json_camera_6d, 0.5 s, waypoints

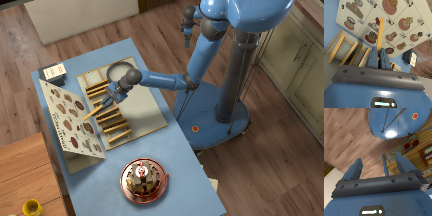R 159 -430 2070, 2 51 86, -7 86 -51, 94. L -280 -20 1608, -68 54 49, -62 -78 1, 10. Base. Camera 2355, -2 -51 -86
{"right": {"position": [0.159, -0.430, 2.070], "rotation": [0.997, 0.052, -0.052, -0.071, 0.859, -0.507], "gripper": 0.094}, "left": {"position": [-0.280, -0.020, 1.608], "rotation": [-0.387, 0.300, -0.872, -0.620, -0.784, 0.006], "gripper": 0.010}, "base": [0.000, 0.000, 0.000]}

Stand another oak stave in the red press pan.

{"right": {"position": [0.159, -0.430, 2.070], "rotation": [0.997, 0.052, -0.052, -0.071, 0.859, -0.506], "gripper": 0.094}, "left": {"position": [-0.248, 0.096, 1.523], "rotation": [-0.090, 0.707, -0.701, -0.735, -0.522, -0.433], "gripper": 0.000}, "base": [0.000, 0.000, 0.000]}
